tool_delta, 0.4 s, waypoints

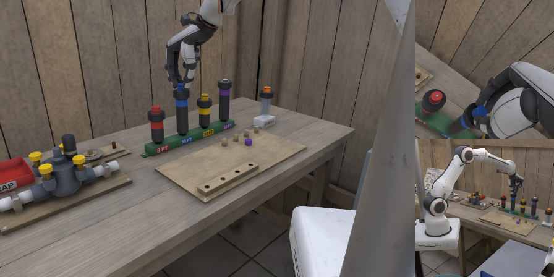R -80 228 937, -4 100 5, -70 -6 72, 15, tips 21 48 176, 34 85 177, 9 83 177, -14 61 80, -31 59 72. Base. Camera 1218, 0 41 91, 100 -1 0

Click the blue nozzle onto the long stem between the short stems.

R501494524501500500486t506545480i496479492m498478489r499500500l501500500 B500500500
